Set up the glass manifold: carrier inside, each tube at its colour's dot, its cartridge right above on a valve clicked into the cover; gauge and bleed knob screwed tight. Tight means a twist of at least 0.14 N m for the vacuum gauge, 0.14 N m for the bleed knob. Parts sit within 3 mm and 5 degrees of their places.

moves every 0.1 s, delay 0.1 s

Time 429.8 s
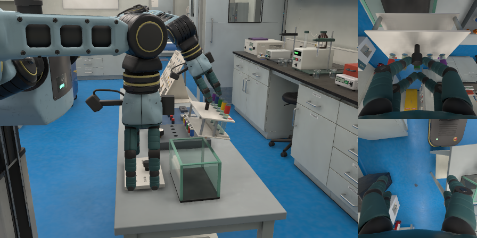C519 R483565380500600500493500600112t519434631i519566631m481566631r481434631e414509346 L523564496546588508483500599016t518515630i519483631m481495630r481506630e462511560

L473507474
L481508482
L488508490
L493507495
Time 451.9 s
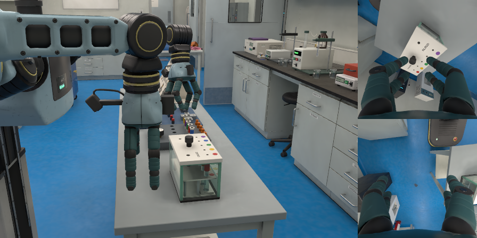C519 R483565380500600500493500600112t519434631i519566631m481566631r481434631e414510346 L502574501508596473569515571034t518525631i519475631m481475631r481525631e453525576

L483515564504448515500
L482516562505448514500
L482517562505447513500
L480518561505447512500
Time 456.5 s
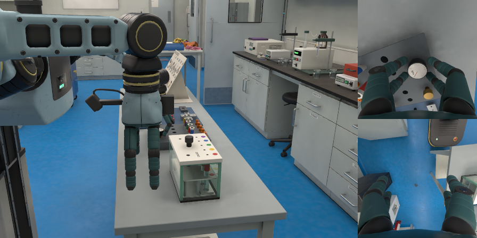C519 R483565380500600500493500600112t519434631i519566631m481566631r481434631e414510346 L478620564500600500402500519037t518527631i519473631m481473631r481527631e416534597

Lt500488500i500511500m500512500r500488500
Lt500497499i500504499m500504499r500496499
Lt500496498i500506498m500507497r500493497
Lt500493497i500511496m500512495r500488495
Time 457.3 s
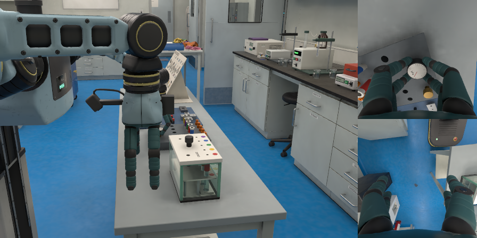C519 R483565380500600500493500600112t519434631i519566631m481566631r481434631e414510346 L478619564500600500402500519018t519517630i519482630m481482630r481517630e416534597

L504463481500489500500
L508459464500481500500
L512460448500474500500
L515465436500468500500e548492486
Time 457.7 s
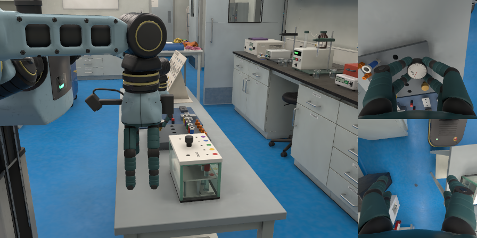C519 R483565380500600500493500600112t519434631i519566631m481566631r481434631e414510346 L480607557500600500400500504018t519517630i519483630m481482630r481517630e416533597

L516469428500464500500e557490478
L517473425499460500500e561491471
L516474423499457500500e562490463
L516475422499455500500e560491458
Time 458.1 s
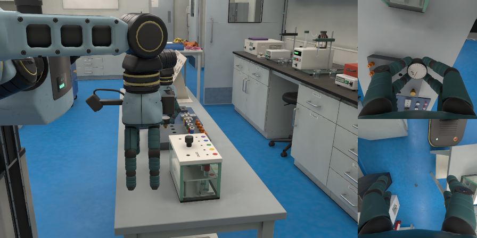C519 R483565380500600500493500600112t519434631i519566631m481566631r481434631e414509346 L486597534500600501407500463018t519517630i519483630m481482630r481517630e433530591

L516474421499455500500e558490450
L517475420499455500500e554490444
L518476419499455499500e549489438
L520477418499457499500e543490433
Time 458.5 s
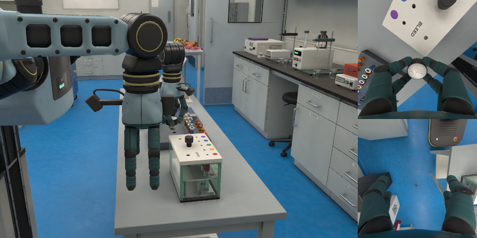C519 R483565380500600500493500600112t519434631i519566631m481566631r481434631e414509346 L493589508499600501438500422018t519517630i519483630m481483630r481517630e454527576

L520479419499459499500e536490429
L520486422499463499500e529495427
L519495427499468499500e521499429
L515507442499476499500e514505440
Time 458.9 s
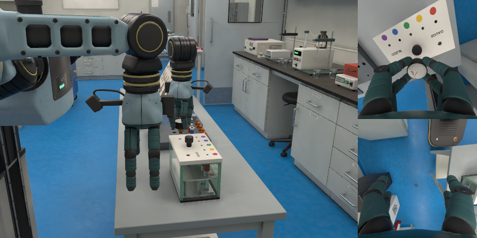C519 R483565380500600500493500600112t519434631i519566631m481566631r481434631e414509346 L500583484499600501474501403018t519517630i519483630m481483630r481517630e467523553

L511516458499482499500e508510455
L507520476499488498500e504511473
L504519488499492498500e502510485
L502514496e501506493
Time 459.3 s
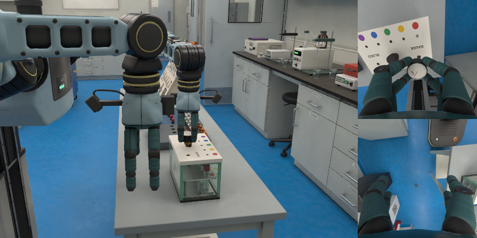C519 R483565379500600500493500600112t519434631i519566631m481566631r481434631e414509346 L505587467499600501499501400018t519517630i519483630m481483630r481517630e471526536

L500510499499498499500
L500506501
hold
hold
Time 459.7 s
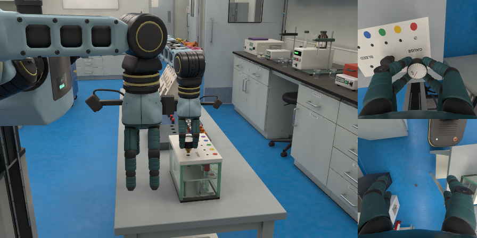C519 R483565380500600500493500600112t519434631i519566631m481566631r481434631e414509346 L505591466500600500502500400018t519517630i519483630m481483630r481517630e472527535

hold
L499499501
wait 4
L498499502t499495499i501510496r501489496
hold
hold
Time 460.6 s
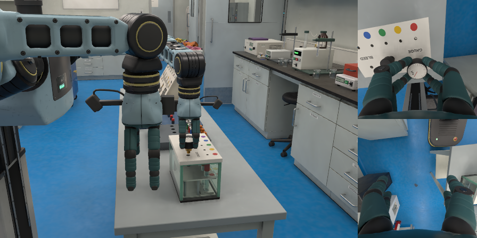C519 R483565380500600500493500600112t519434631i519566631m481566631r481434631e414509346 L505591466500600500502500400018t519517630i519483630m481483630r481517630e472527535

hold
L499501502500499501500
L499502502
L499503502
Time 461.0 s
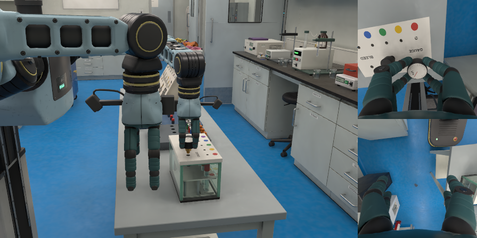C519 R483565380500600500493500600112t519434631i519566631m481566631r481434631e414509346 L505591467500600500502500400018t518517630i519483630m481483630r481517630e472527535

L499503501
L499504501
L499505501
L499504501
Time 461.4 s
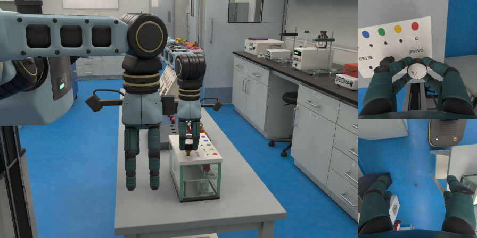C519 R483565380500600500493500600112t519434631i519566631m481566631r481434631e414509346 L505593467499600500503500400018t518517630i519483630m481483630r481517630e472528535

L499503501
L499503501
hold
hold
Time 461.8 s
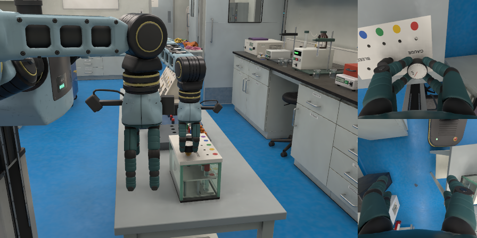C519 R483565380500600500493500600112t519434631i519566631m481566631r481434631e414509346 L505594467499600500503500400018t518517630i519483630m481483630r481517630e472529535

L499500502500523500500
L499500502499545500500
L499500502499562500500e500503500
L499500502499567500500
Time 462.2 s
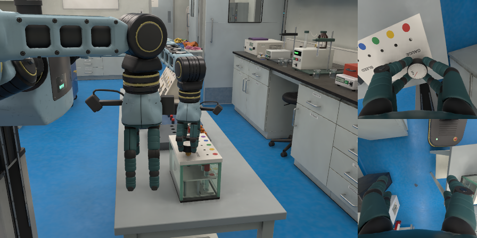C519 R483565379500600500493500600112t519434631i519566631m481566631r481434631e414509346 L505594467499600500473500404018t518517630i519483630m481483630r481517630e472530535

L499500502500569500500e499500499
L499500502500570500500
L499500502500570500500
L499500502499570500500e501502499
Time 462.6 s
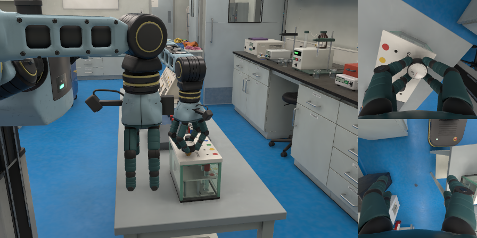C519 R483565379500600500493500600112t519434631i519566631m481566631r481434631e414509346 L505594467499600500413499451018t518517630i519483630m481483630r481517630e472530535

L499500502499570500500
L499500502499570500500
L499500502499570500500e501500498
L499500502499570500500
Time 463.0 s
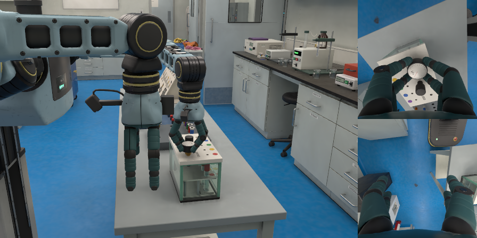C519 R483565379500600500493500600112t519434631i519566631m481566631r481434631e414509346 L505594467499600500404499529018t518517630i519483630m481483630r481517630e472531535

L499500502500570500500
L499500502500570500500
L499500502500570500500e500502498
L499500502499570500500
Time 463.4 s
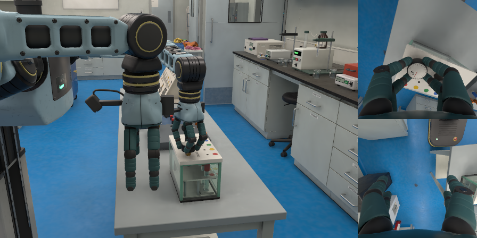C519 R483565379500600500493500600112t519434631i519566631m481566631r481434631e414509346 L505594467499600500455499589018t518517630i519483630m481483630r481517630e472531535

L499500501499570500500e500499499
L499500501499570500500
L499500501499570500500
L499500501499570500500e500499499
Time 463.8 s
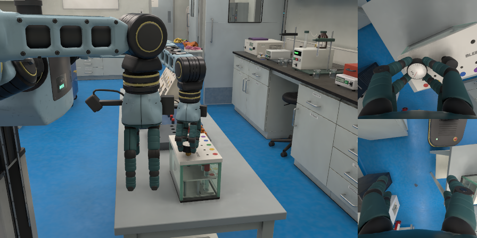C519 R483565380500600500493500600112t519434631i519566631m481566631r481434631e414510346 L505594467499600500533500594018t518517630i519483630m481483630r481517630e472531535

L499500501499570500500
L498500502499570500500
L498500502500570500500
L499500502499570499500e500502500
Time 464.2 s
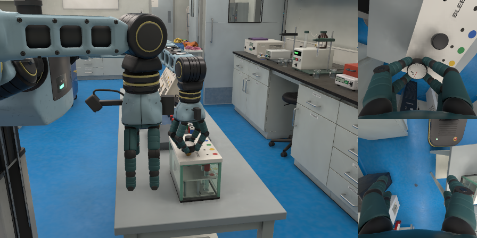C519 R483565380500600500493500600112t519434631i519566631m481566631r481434631e414510346 L505594467499600500591501542018t518517630i519483630m481483630r481517630e472531535

L498500502499570499500
L498500502499570500500
L499500502500570500500e500500498
L499500502500567500500
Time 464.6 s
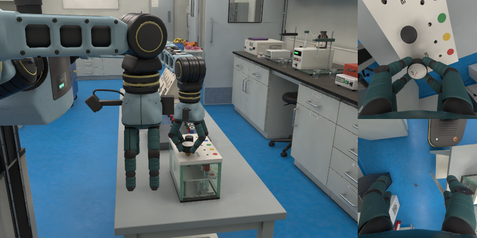C519 R483565379500600500493500600112t519434631i519566631m481566631r481434631e414509346 L505594467499600500593501464018t518517630i519483630m481483630r481517630e472532535

L499500502499550500500
L499500502499530500500
hold
hold
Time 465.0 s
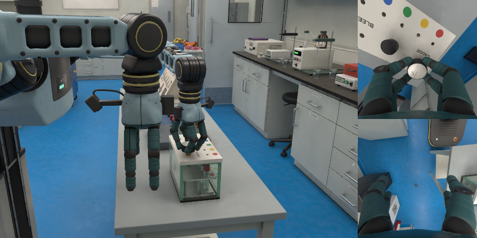C519 R483565379500600500493500600112t519434631i519566631m481566631r481434631e414510346 L505594467499600500561501421018t518517630i519483630m481483630r481517630e472532535

L499500502500501500500
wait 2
Lt500496499i501507498m501507498r501492497
Lt500499499i500502499m500502499r500497499
Lt500501500i500499500m500499500r500501500
Lt500503500i500497500m500497500r500503500
Lt500505500i500495500m500495500r500505500
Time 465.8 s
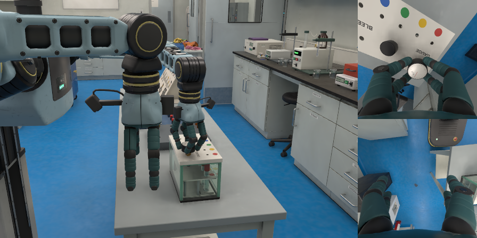C519 R483565380500600500493500600112t519434631i519566631m481566631r481434631e414510346 L505594467499600500559500419020t519518630i519482630m481482630r481519631e472532535

Lt500507500i500493500m500493500r500506500
L499500501i500495501r500506500
Lm500497500r500503500
L498499500500496500500t500500501m500499501
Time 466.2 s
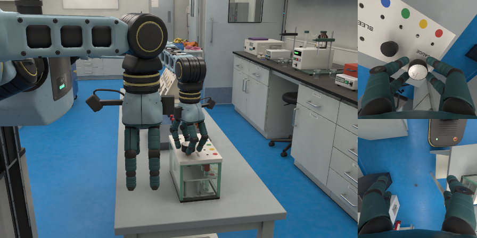C519 R483565380500600500493500600112t519434631i519566631m481566631r481434631e414510346 L505594467499600500560501420033t519525630i519476630m481475630r481525631e472532535

L498499500500477500500
L498499501500456500500e501496498
L499499501501440500500
L499499501501433500500
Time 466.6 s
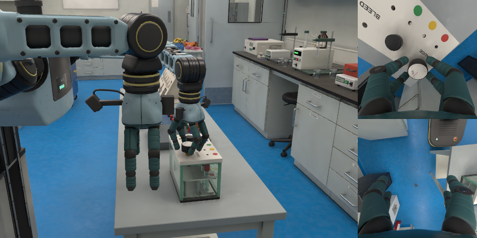C519 R483565380500600500493500600112t519434631i519566631m481566631r481434631e414510346 L505594467499600500581501441033t519525631i519475631m481475631r481525631e472532535

L499499501501430500500
L499500501501429500500
L499500501501429500500e500500498
L499499501501429500500
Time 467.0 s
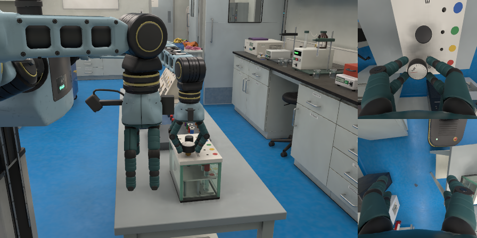C519 R483565380500600500493500600112t519434631i519566631m481566631r481434631e414510346 L505594467499600500599501517033t519525631i519475631m481475631r481525631e472532535

L499499501500429500500
L499499501500429500500e500498500
L499499501500430500500
L499499501501430500500
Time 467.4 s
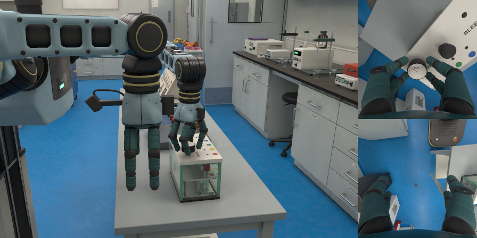C519 R483565380500600500493500600112t519434631i519566631m481566631r481434631e414509346 L505594467499600500555501583033t519525631i519475631m481475631r481525631e472532535

L499499501501430500500e501498497
L499499501501429500500
L499499501500429500500
L498499501500429500500e501498499
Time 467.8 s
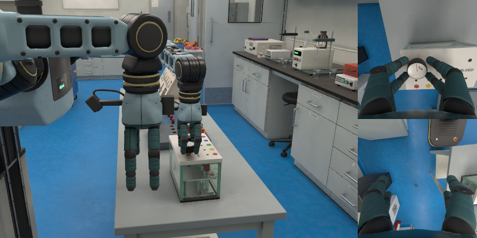C519 R483565380500600500493500600112t519434631i519566631m481566631r481434631e414510346 L505594467499600500478499598033t519525631i519475631m481475631r481525631e472531535

L498499501500429500500
L499499501501429500500
L499499501501429500500
L499500501501429500500e501499498
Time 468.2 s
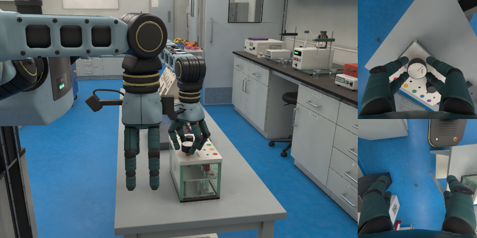C519 R483565380500600500493500600112t519434631i519566631m481566631r481434631e414509346 L505594467499600500414499551033t519525631i519475631m481475631r481525631e472531535

L499500501500430500500
L499499501500430500500
L499499501500429500500e501498499
L498499501501429500500
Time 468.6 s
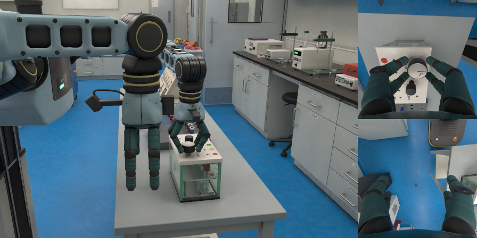C519 R483565380500600500493500600112t519434631i519566631m481566631r481434631e414509346 L505594467499600500404499472033t519525631i519475631m481475631r481525631e472531535

L498499501501429500500
Re500501500 L499499501501429499500e500497498
L499499501501429499500
L499499501501433500500
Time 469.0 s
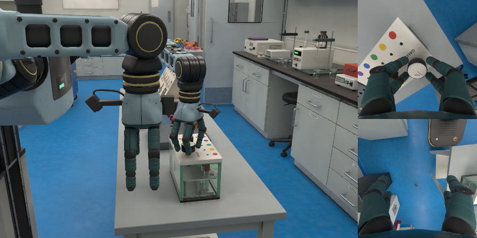C519 R483565380500600500493500600112t519434631i519566631m481566631r481434631e414509346 L505594467499600500455499411033t519525631i519475631m481475631r481525631e472530535

L499499501500452500500
L499499501500474500500
hold
hold
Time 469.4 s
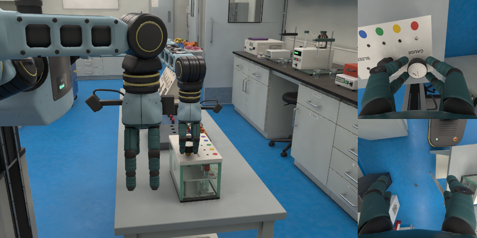C519 R483565380500600500493500600112t519434631i519566631m481566631r481434631e414509346 L505594467499600500504500400033t519525631i519475631m481475631r481525631e472530535

hold
hold
Lt500494500i500511501m500511500r500489501
hold
Lt500494500i500505500m500506500r500490500
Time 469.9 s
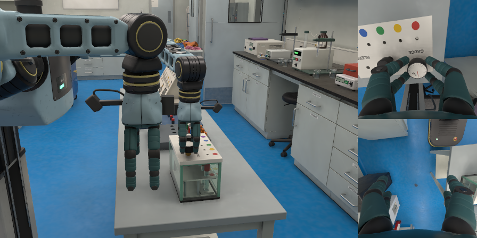C519 R483565380500600500493500600112t519434631i519566631m481566631r481434631e414509346 L505594467499600500505500400026t519522631i519479631m481479631r481521631e472530535

Lt500494500m500501500r500499500
Lt500497499i500506498m500505498r500495498
Lt500495498i500512496m500511496r500490496
Lt500495498i500514496m500513496r500488496
Lt500495498
Li500511496m500511496
hold
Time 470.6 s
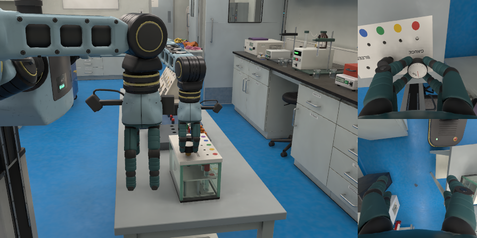C519 R483565380500600500493500600112t519434631i519566631m481566631r481434631e414509346 L505594467499600500505500400018t519518631i519483631m481483631r481517631e472530535

L499499500500512500500
L499499500500533500500e500499497
L499500500499553500500
L499500501499564500500
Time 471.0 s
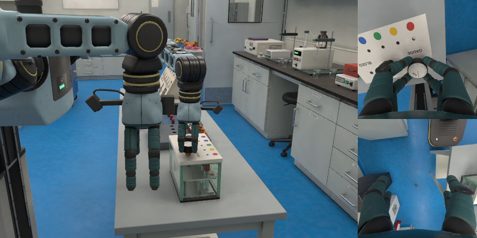C519 R483565380500600500493500600112t519434631i519566631m481566631r481434631e414509346 L505594467499600500485500401018t519518631i519483631m481484631r481517631e472530535

L498499501499569500500t499493498i500513496m500512496r500487495e499500501
L498499501499570500500t499492497i500514495m500513495r500485494
L498499501499570500500i500515495
L499499501499570500500t500492497e501502499
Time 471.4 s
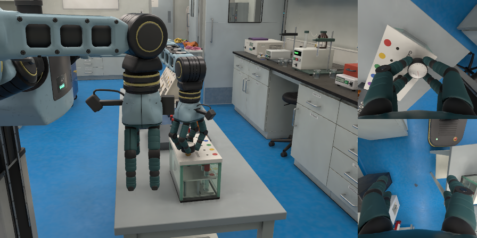C519 R483565380500600500493500600112t519434631i519566631m481566631r481434631e414509346 L505594466499600500419499441018t519518631i519483631m481484631r481517631e472530535

L499499501499570500500
L499499501499571500500
L499499501499571500500e501500499
L499500501499570500500
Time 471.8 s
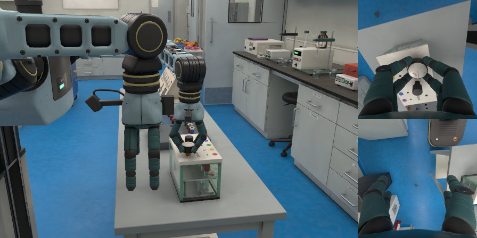C519 R483565380500600500493500600112t519434631i519566631m481566631r481434631e414509346 L505594466499600500402499517018t519517631i519483631m481484631r481517631e472531535

L499499502499570500500
L499499502499570500500e501500499
L499499502499570500500
L499499501499570500500
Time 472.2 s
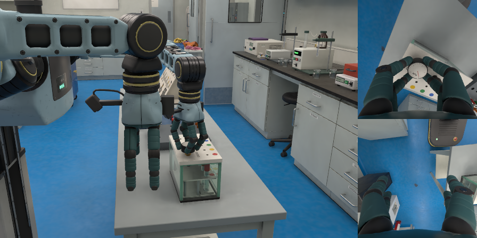C519 R483565380500600500493500600112t519434631i519566631m481566631r481434631e414509346 L505594467499600500444500583018t519517631i519483631m481484631r481517631e472531535

L498499501500571500500
L498500501500571500500e500500498
L499500501500571500500
L499499501499570500500
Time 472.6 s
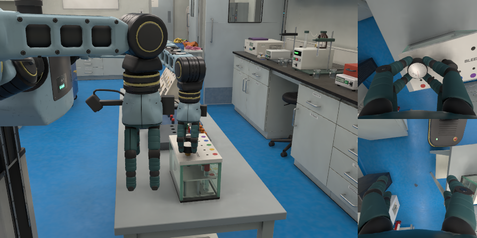C519 R483565380500600500493500600112t519434631i519566631m481566631r481434631e414509346 L505594466499600500522500598017t519517630i519483632m481484631r481517631e472531535

L499499501499570500500
L499499501499570500500e500500499
L499499501500570500500
L499499501500570499500
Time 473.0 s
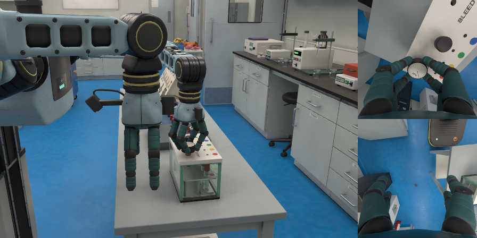C519 R483565380500600500493500600112t519434631i519566631m481566631r481434631e414509346 L505594466499600500586501552017t519517630i519483632m481484631r481517631e472532535

L499499501499571499500e500498500
L499499501499571500500
L499499501499570500500
L499499501499570500500
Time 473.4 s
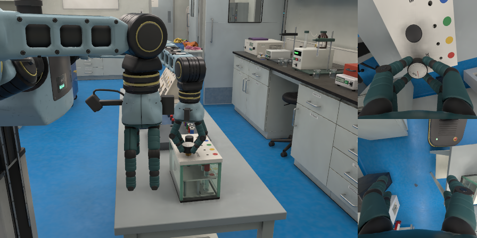C519 R483565380500600500493500600112t519434631i519566631m481566631r481434631e414509346 L505594467499600500596501474017t519517630i519483632m481484631r481517631e472531535

L499499501499559500500
L499499501499540499500
L499499501500521499500
hold
